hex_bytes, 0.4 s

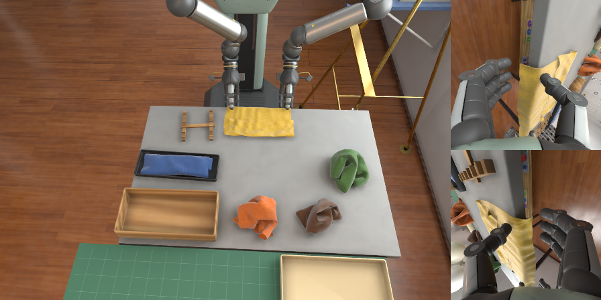R -12 1095 936, 1 71 -71, 3 71 71, 47, tips 0 -33 145, 23 32 147, 0 31 147, -23 31 147. L 222 1095 928, -8 71 -70, -5 -71 -70, 47, tips 0 33 145, 23 -31 147, 0 -32 147, -23 -32 147. Base. Camera 1870, -3 84 54, 100 4 0

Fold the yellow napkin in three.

8147DF8348008008009758007F17FF80081980080080E8008008138017E883784F7E68138139718008147FF8007F28008007F18008007E7800800800800
